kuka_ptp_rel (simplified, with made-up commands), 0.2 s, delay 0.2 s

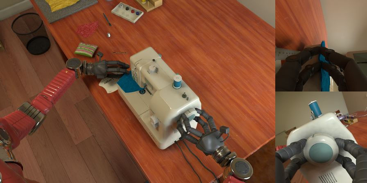R joints 60 8 -67 47 -28 57 -168, 599 136 225, -4 100 0, 91 4 -41, 51, tips 19 -34 146, 18 33 146, -18 34 146, -18 -34 146. L joints 12 35 21 54 -67 62 -109, 560 544 84, 87 -46 -17, 5 -26 96, 0, tips 18 3 147, 18 -6 148, -18 -6 148, -18 7 149. Torso joints 466. Camera 255 -187 1098, 24 49 -84, 86 -51 -6

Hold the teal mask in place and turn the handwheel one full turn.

R: PTP_REL {A1 0.00, A2 0.02, A3 -0.02, A4 0.06, A5 0.01, A6 -0.04, A7 0.01}
R: GRIP(52.6)
R: SET_index({index_x 0.0, index_y 1.1, index_z -0.6})
R: SET_middle({middle_x 0.0, middle_y 1.2, middle_z -0.5})
R: SET_ring({ring_x 0.0, ring_y -1.2, ring_z -0.8})
L: GRIP(23.4)
L: SET_thumb({thumb_x 0.0, thumb_y 10.0, thumb_z 1.8})
L: SET_index({index_x 0.0, index_y -12.3, index_z 2.6})
L: SET_middle({middle_x 0.0, middle_y -13.7, middle_z 2.9})
L: SET_ring({ring_x 0.0, ring_y 14.1, ring_z 2.9})
